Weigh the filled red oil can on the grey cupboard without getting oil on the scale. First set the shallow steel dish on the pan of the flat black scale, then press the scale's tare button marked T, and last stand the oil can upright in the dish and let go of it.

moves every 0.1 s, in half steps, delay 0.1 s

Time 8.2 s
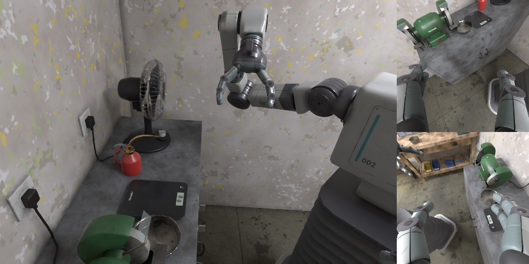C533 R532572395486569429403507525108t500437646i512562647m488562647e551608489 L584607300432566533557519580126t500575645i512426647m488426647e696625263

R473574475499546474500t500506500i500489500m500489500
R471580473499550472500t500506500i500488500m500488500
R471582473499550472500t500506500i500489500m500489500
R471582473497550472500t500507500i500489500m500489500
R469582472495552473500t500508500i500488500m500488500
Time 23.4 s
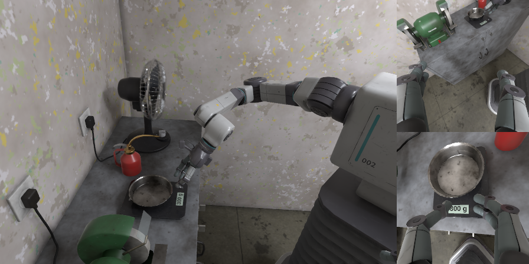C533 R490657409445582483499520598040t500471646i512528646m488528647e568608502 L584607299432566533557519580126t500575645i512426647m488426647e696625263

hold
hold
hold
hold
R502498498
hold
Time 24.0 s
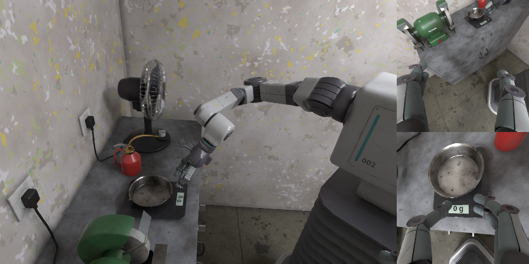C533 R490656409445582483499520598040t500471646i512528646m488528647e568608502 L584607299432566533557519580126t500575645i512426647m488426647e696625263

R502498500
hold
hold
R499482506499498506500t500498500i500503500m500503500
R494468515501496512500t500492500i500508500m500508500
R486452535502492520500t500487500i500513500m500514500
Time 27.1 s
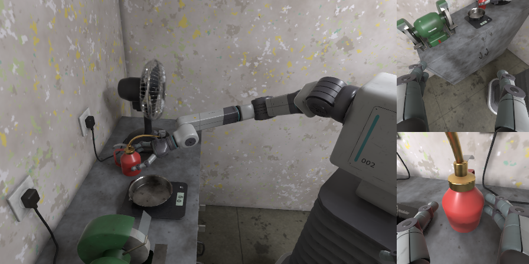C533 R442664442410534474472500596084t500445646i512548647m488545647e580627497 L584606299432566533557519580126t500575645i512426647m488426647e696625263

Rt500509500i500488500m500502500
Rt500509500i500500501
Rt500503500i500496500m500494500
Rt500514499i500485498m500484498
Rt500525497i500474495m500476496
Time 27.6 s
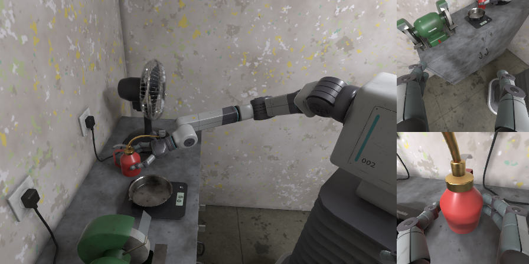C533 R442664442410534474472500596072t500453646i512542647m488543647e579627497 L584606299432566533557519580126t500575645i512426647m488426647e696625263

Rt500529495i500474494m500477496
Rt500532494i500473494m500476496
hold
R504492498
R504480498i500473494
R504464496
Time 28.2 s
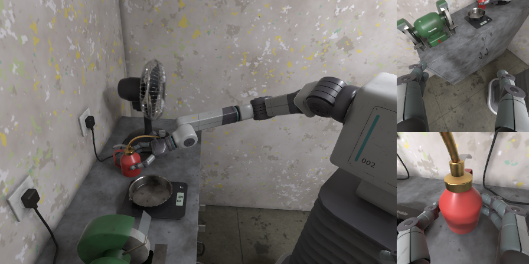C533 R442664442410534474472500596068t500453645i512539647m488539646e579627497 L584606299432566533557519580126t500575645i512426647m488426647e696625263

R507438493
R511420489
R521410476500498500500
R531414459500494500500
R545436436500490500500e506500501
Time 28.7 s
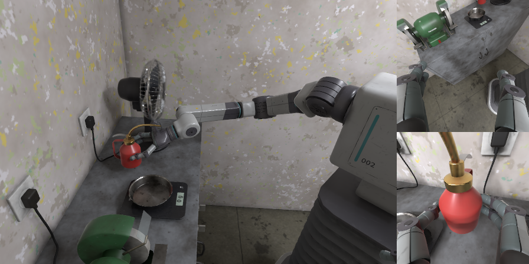C533 R444648439410535473471500596068t500453645i512539647m488539646e581627498 L584606300432566533557519580126t500575645i512426647m488426647e696625263

R555466419500488502500e508508497
R562486412500486502500e511518491
R562494412500486500500e509522489
R559498416500486500500
R550500427500488500500
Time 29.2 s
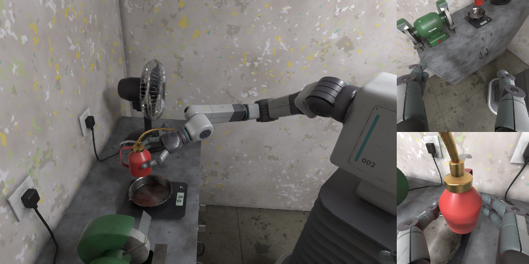C533 R458642418414535463461500592068t500453645i512539647m488539646e583630496 L584606299432566533557519580126t500575645i512426647m488426647e696625263

R543504440498492500500
R535508454498494502500
R526510469
R518508478500498500500
hold
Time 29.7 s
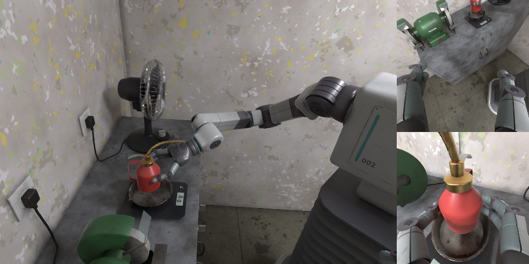C533 R467645405416534458456500590068t500453645i512539647m488539646e586635493 L584606299432566533557519580126t500575645i512426647m488426647e696625263

R506498497
hold
hold
R502504502
R504514502
R504524504
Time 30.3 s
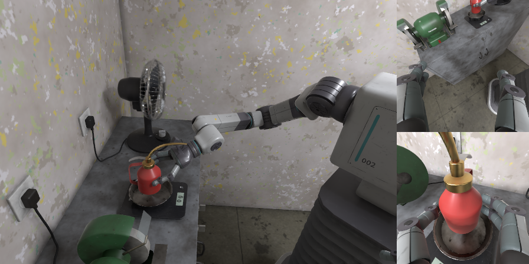C533 R467647404416534458456500590068t500453645i512539647m488539646e586636492 L584606299432566533557519580126t500575645i512426647m488426647e696625263

R504526504
R504528504
R504526504
R504520504
R504514502
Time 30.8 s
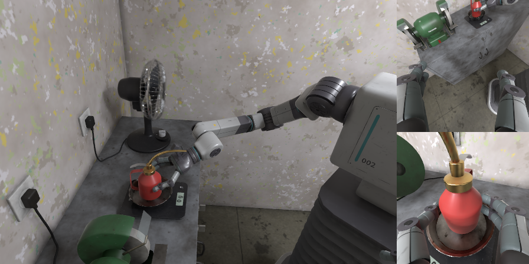C533 R467654405416534458456500590068t500453645i512539647m488539646e588638492 L584606299432566533557519580126t500575645i512426647m488426647e696625263

R504504500
hold
hold
Rt500516499i500486498m500488499
Rt500499500i500499500m500499500
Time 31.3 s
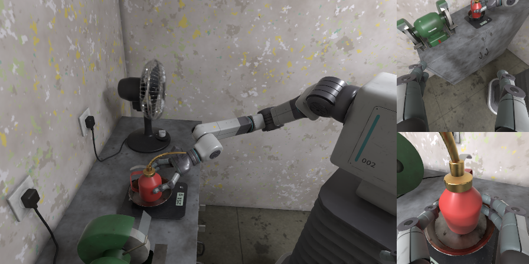C533 R467656405416534458456500590069t500453645i512539647m488539646e588638491 L584606299432566533557519580126t500575645i512426647m488426647e696625263

R504494502i500501500m500501500
R506494503t500499500i500502500m500502500
Rt500499500i500502500m500502500
R508494503t500498500i500503500m500503500
R517492506t500492500i500511500m500511500
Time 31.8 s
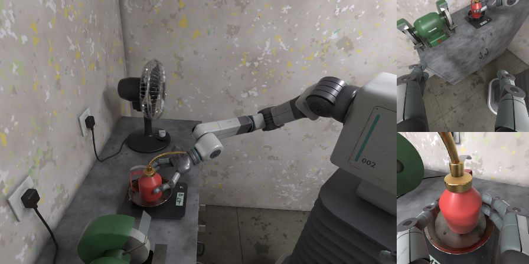C533 R468656406416534458456500590074t500450645i512542647m488541647e589638492 L584606299432566533557519580126t500575645i512426647m488426647e696625263

R529488511t500488500i500516500m500516500
R542480521t500489500i500515500m500516500
R555474528t500495500
R570468538t500499500
R574464544t500501500
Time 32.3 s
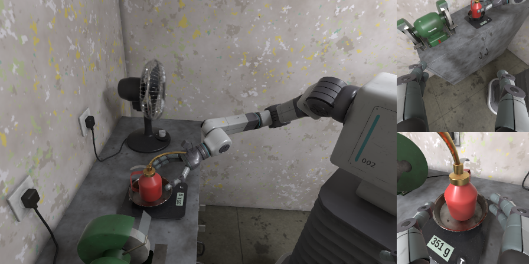C533 R477652411416534458456500590104t500438646i512559647m488559647e597636495 L584606299432566533557519580126t500575645i512426647m488426647e696625263

R559464553
R534468558e553460528
R510476557e536470518
R497482550e523482511
R492486535e511488507
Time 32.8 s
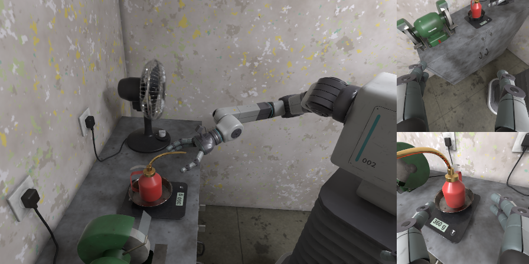C533 R487645424416534458456500590103t500439646i512560647m488560647e612627503 L584606299432566533557519580126t500575645i512426647m488426647e696625263

R495492524e508494503
R498494514
hold
hold
hold
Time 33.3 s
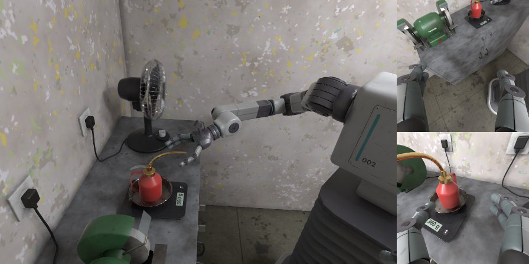C533 R486644429416534458456500590104t500439646i512560647m488560647e614624504 L584606299432566533557519580126t500575645i512426647m488426647e696625263

hold
hold
hold
hold
hold
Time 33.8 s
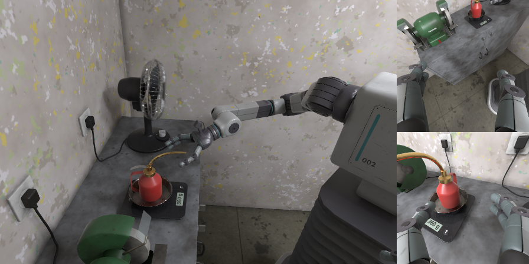C533 R486644429416534458456500590104t500439646i512560647m488560647e614624504 L584606299432566533557519580126t500575645i512426647m488426647e696625263

hold
hold
hold
hold
hold
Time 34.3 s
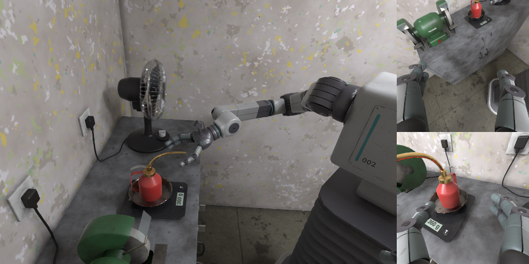C533 R486644429416534458456500590104t500439646i512560647m488560647e614624504 L584606299432566533557519580126t500575645i512426647m488426647e696625263

done
